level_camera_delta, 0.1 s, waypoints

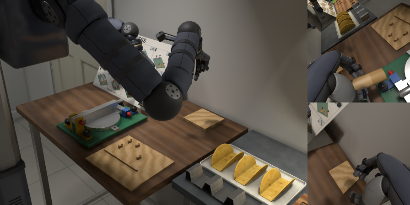R 136 474 1110, 0 100 0, 40 -1 92, 32, tips 15 23 124, 24 70 125, 6 70 125, -10 40 66, -21 39 60. L -57 559 1246, -10 99 -10, -67 0 74, 24, tips 15 -26 124, 23 -65 125, 6 -65 125, -10 -43 56, -22 -42 51. Base. Camera 699, 0 46 89, 100 0 0

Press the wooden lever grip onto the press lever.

R500500500500501500500t499500500m500500500r500500500l500500500 L474552539477494523485t501483495i499506498m500510497r500500500l501501501 B500500500
